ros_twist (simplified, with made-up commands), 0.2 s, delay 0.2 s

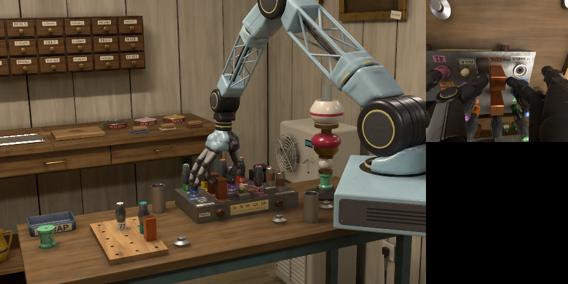R 643 -419 134, 5 6 -100, 77 64 8, 37, tips 0 -31 174, 30 100 174, 0 30 178, -30 100 173. Base. Camera 44 1346 669, 33 -92 -21, -94 -33 -3

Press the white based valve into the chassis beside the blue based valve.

twist: {linear: {x: 0.017, y: 0.015, z: 0.078}, angular: {x: 0.00, y: 0.00, z: 0.00}}
gripper: {position: 0.050}
thumb: {thumb_x: 0.000, thumb_y: -0.011, thumb_z: 0.004}
index: {index_x: 0.000, index_y: 0.027, index_z: -0.020}
middle: {middle_x: 0.000, middle_y: 0.016, middle_z: 0.000}
ring: {ring_x: 0.000, ring_y: 0.038, ring_z: -0.033}
cmd_vel: {linear: {x: 0.000, y: 0.000}, angular: {z: 0.00}}
